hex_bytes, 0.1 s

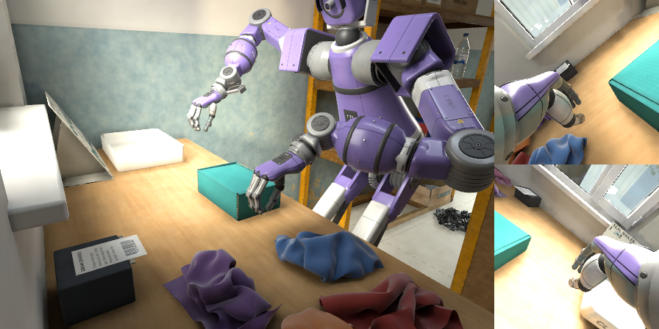R -159 250 1120, -16 98 -13, -75 -20 -63, 18, tips 15 30 124, 21 63 125, 4 64 126, -12 64 122. L 43 332 667, -19 98 -9, 88 21 42, 20, tips 15 -29 124, 21 -65 125, 4 -65 125, -12 -65 121. Base. Camera 1155, 1 33 94, 100 -2 0

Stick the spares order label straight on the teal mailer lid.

800800800800800800CDE800800800800800800800800800800800800800800800800800800C3A7FE8237FF80D7D980D800800800800800800800800800
